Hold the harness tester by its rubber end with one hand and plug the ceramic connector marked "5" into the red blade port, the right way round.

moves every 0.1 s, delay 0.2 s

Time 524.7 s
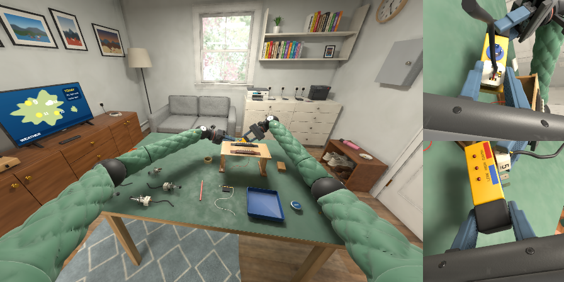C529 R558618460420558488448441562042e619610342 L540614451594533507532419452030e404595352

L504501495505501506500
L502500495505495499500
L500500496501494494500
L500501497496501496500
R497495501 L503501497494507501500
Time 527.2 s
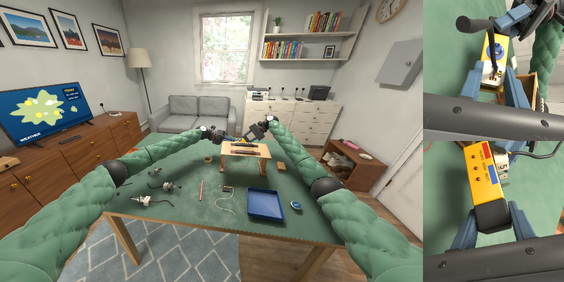C529 R558618460420558488448442563043e618610342 L540614451594534504532418452030e405595352

L503500495502500501500
R496493500 L502500496500500499500
hold
hold
hold
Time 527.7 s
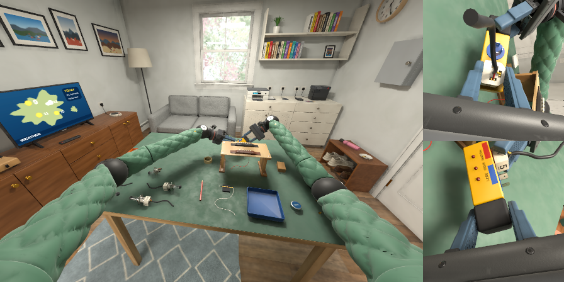C529 R558618460420558488448441562043e618610342 L540614451593535505533419451030e405594352

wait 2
L501500497
L499498500500502501500
L497495502500503502500
L497493504499504502500
L496493505499503502500
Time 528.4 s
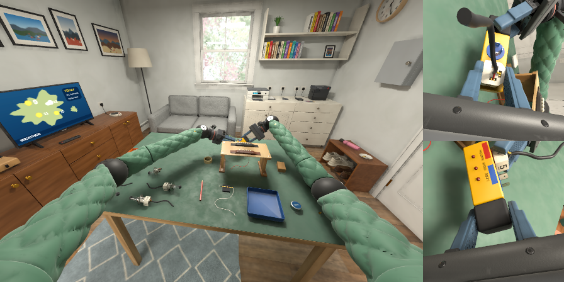C529 R557618460419558489449441563043e618611342 L540614451593536504533419451030e406593353

L496493505499503502500
L496493504499503502500
hold
hold
hold
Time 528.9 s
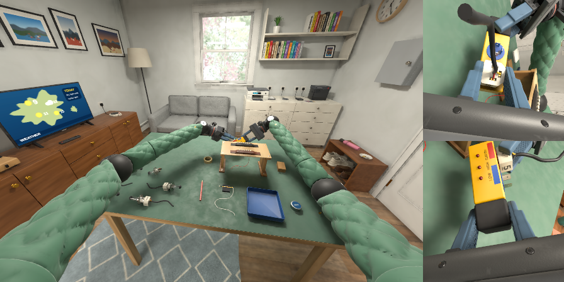C529 R557617460417555490452440564041e618611341 L539612454592540496533420450030e410590354

L499498498500500500500
hold
hold
hold
hold
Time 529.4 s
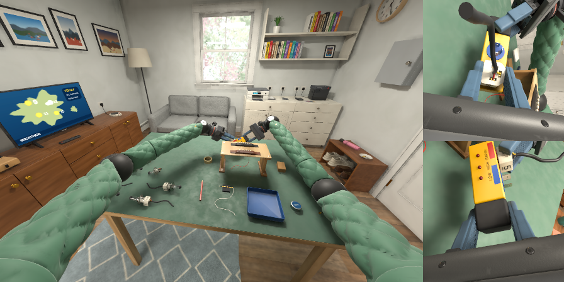C529 R557617460417555490452440564041e618611341 L539612453592540496533420450030e410590354

L499498498
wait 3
L499498499500500500513
hold
hold
L499498498
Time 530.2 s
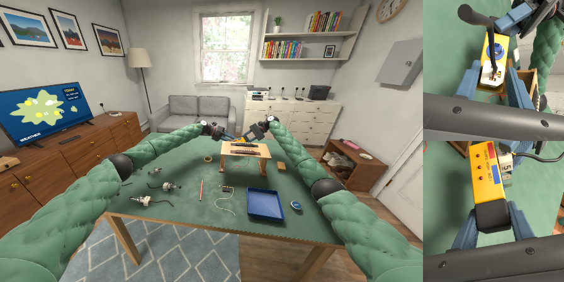C529 R557618460418556489451441564041e618611342 L539612453592540497533420451043e410590354

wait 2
L497497499
L488493501
L478487503501500500500
L468480500
R499498498 L466475492
